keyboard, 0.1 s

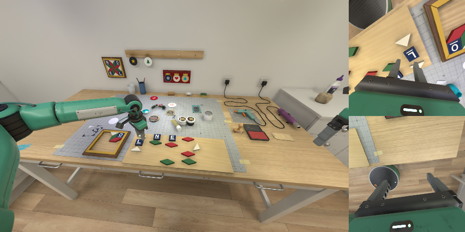R 536 300 249, 0 100 0, 100 0 -3, 110. L -190 487 451, 0 100 0, -71 0 70, 37. Base. Camera 562, 0 61 79, 100 0 0

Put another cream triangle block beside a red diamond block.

L> d28 s4 q1
